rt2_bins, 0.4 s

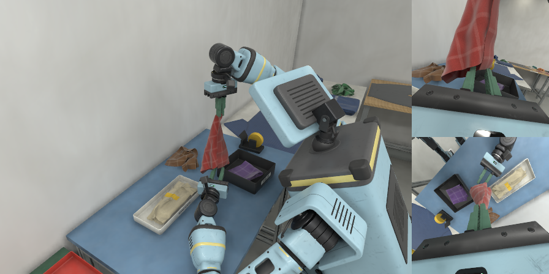R 493 41 392, 0 2 -100, 43 90 2, 2. L 484 59 143, 30 -94 16, -95 -31 0, 22. Base. Camera 37 838 821, 47 -72 -50, -84 -54 -1

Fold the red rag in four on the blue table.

0 128 128 128 128 128 128 255 127 125 133 128 128 128 224 128 128 128
